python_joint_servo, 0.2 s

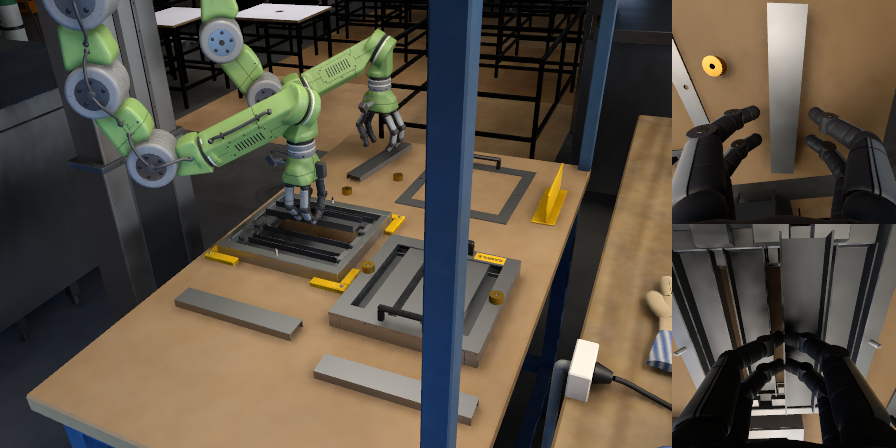R joints -34 -4 18 99 121 147 65, 379 8 55, 0 1 -100, -1 100 1, 0, tips 18 -5 146, 18 6 146, -18 6 145, -18 -5 145. L joints 40 -8 27 94 120 147 72, 359 431 62, 0 0 -100, -99 15 0, 54, tips 18 35 147, 18 -35 146, -18 -35 146, -18 35 146. Torso joints 808. Base. Camera 1030 -998 709, -44 75 -49, 88 47 -5
right.servo_j([-0.594, -0.073, 0.316, 1.722, 2.120, 2.562, 1.130])
right.gripper.move(0.000)
right.move_thumb(0.018, -0.005, 0.146)
right.move_index(0.018, 0.006, 0.146)
right.move_middle(-0.018, 0.006, 0.145)
right.move_ring(-0.018, -0.005, 0.145)
left.servo_j([0.697, -0.136, 0.466, 1.633, 2.102, 2.570, 1.252])
left.gripper.move(0.054)
left.move_thumb(0.018, 0.035, 0.147)
left.move_index(0.018, -0.035, 0.146)
left.move_middle(-0.018, -0.035, 0.146)
left.move_ring(-0.018, 0.035, 0.146)
torso.move(0.808)
base.move(0.000, 0.000, 0.000)

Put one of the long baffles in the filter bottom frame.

right.servo_j([-0.592, -0.074, 0.316, 1.725, 2.126, 2.559, 1.127])
right.move_thumb(0.018, 0.020, 0.129)
right.move_index(0.018, -0.031, 0.120)
right.move_middle(-0.018, -0.028, 0.122)
right.move_ring(-0.018, 0.029, 0.121)
left.servo_j([0.696, -0.134, 0.464, 1.632, 2.103, 2.569, 1.254])
left.move_thumb(0.018, 0.035, 0.146)
